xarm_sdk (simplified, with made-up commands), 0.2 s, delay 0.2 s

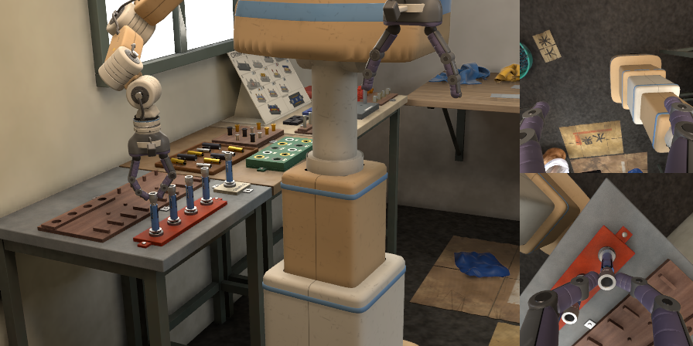R 204 -360 101, 0 1 -100, 69 -72 -1, 15, tips 0 -15 145, 0 16 146. L 294 285 415, 0 0 -100, 0 -100 0, 126, tips 0 75 146, 0 -74 147. Base. Camera 1383 713 641, -79 -53 -30, -54 84 -3
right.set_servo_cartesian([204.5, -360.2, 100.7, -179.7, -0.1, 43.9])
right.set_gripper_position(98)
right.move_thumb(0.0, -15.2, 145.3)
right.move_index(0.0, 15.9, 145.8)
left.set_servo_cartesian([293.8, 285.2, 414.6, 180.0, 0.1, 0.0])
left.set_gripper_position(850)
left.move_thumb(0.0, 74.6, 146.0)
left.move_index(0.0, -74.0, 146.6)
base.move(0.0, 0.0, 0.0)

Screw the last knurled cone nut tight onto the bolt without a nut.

right.set_servo_cartesian([204.4, -359.5, 100.4, -179.6, -0.1, 43.9])
right.set_gripper_position(147)
right.move_thumb(0.0, -18.4, 145.4)
right.move_index(0.0, 19.4, 146.0)
left.set_servo_cartesian([293.8, 285.0, 414.7, 179.9, 0.0, 0.0])
